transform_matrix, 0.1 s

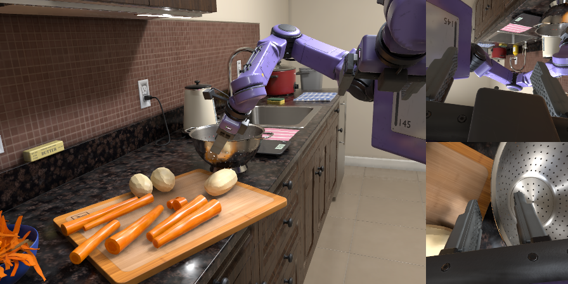R 470 -386 118, 21 -58 -78, -57 -73 39, 42. L 338 60 306, -38 -74 -56, 85 -51 11, 94. Camera 812 563 402, -31 -91 -27, -94 34 -6
right matrix: 0.795 -0.567 0.214 0.470 -0.361 -0.727 -0.583 -0.386 0.487 0.387 -0.783 0.118; gripper: 0.042
left matrix: 0.365 0.851 -0.377 0.338 0.432 -0.514 -0.741 0.060 -0.825 0.107 -0.555 0.306; gripper: 0.094

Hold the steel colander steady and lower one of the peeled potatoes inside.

right matrix: 0.792 -0.570 0.216 0.471 -0.365 -0.727 -0.581 -0.386 0.489 0.382 -0.784 0.119
left matrix: 0.366 0.851 -0.377 0.338 0.432 -0.514 -0.741 0.060 -0.824 0.108 -0.556 0.306
